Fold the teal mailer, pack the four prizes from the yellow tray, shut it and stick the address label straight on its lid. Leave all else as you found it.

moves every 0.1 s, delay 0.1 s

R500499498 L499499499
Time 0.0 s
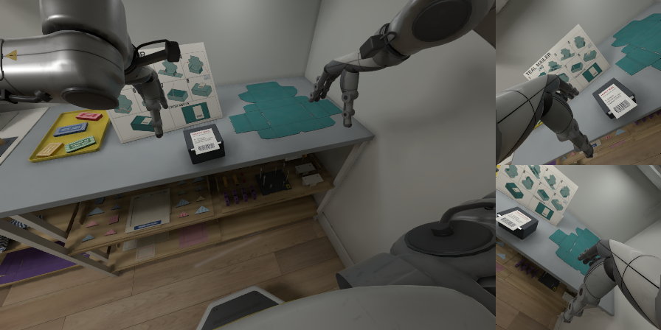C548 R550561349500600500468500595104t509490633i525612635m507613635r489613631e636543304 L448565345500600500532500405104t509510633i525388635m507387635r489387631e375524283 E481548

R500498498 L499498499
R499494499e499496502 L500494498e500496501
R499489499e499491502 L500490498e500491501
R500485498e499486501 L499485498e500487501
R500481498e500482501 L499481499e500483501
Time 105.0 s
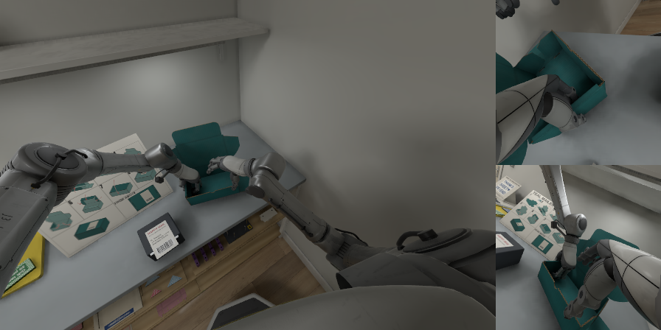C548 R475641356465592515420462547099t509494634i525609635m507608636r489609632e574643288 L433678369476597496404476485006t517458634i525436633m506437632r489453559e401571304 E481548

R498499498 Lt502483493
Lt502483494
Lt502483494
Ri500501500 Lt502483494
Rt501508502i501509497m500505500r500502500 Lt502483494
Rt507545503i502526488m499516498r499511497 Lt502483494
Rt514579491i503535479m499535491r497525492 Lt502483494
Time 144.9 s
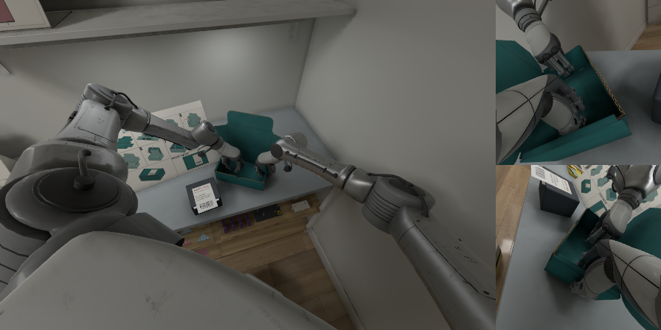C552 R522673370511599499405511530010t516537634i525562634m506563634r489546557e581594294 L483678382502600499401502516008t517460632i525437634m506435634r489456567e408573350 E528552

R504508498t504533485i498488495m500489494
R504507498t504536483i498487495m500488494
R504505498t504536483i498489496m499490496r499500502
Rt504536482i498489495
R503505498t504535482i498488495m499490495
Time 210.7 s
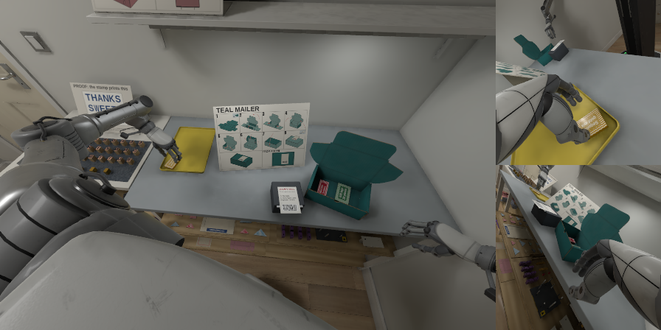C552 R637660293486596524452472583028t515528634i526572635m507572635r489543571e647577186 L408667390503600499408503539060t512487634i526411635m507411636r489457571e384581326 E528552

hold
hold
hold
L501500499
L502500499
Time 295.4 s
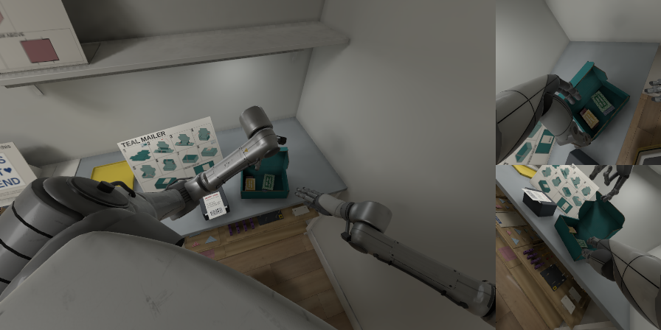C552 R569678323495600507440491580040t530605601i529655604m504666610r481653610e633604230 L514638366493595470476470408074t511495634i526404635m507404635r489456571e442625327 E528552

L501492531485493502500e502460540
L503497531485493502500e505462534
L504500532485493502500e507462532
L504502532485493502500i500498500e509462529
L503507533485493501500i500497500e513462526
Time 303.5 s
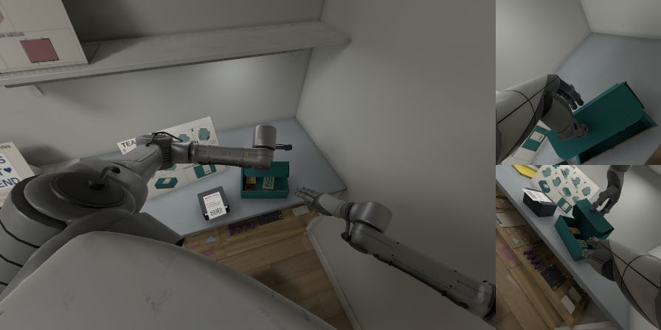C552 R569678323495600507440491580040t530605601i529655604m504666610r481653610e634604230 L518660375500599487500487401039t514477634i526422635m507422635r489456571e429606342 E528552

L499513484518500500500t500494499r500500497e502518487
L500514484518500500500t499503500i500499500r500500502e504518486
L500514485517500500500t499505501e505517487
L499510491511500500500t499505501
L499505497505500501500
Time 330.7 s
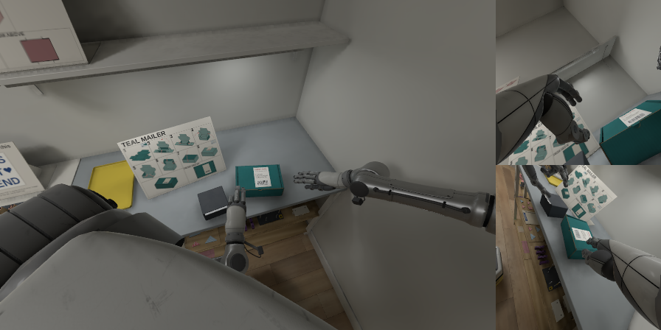C552 R575672343501600500417500556040t530604601i529655605m505665610r481656605e632573266 L493664334499551586500586449059t512487634i525412635m507412635r489456572e410641261 E528552

hold
hold
hold
hold
hold
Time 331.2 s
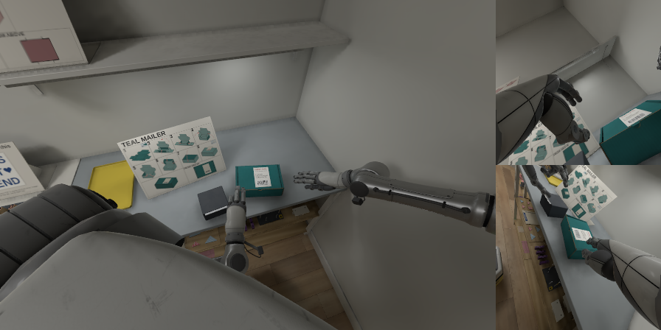C552 R575672343501600500417500556040t530604601i529655605m505665610r481656605e632573266 L493664334499551586500586449059t512487634i525412635m507412635r489456572e410641261 E528552

done
